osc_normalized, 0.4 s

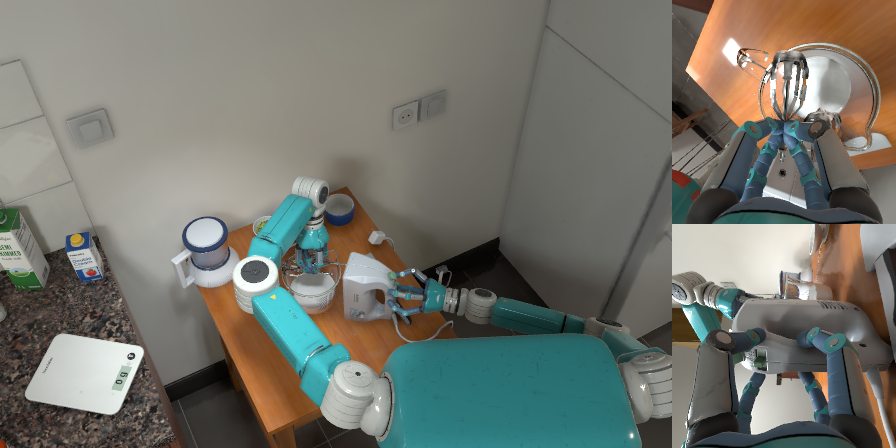R 467 152 113, 28 96 2, -66 21 -72, 54, tips 0 -35 122, 27 0 122, 0 33 122, -41 0 123. L 508 353 161, -31 4 -95, 83 51 -25, 3, tips 0 8 122, 8 0 122, 0 -8 123, -7 0 123. Base. Camera -574 288 1561, 66 0 -75, -4 -100 -3

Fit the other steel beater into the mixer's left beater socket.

[0.000, 0.000, 0.000, 0.000, 0.000, 0.000, 0.37, 0.000, 0.000, 0.000, 0.000, 0.000, 0.000, 0.000, 0.000, 0.000, 0.000, 0.000, 0.000, -0.006, -0.032, -0.005, 0.010, 0.019, 0.000, 1.00, 0.000, 0.000, 0.000, 0.000, 0.000, 0.000, 0.000, 0.000, 0.000, 0.000, 0.000, 0.000, 0.000, 0.000, 0.000]
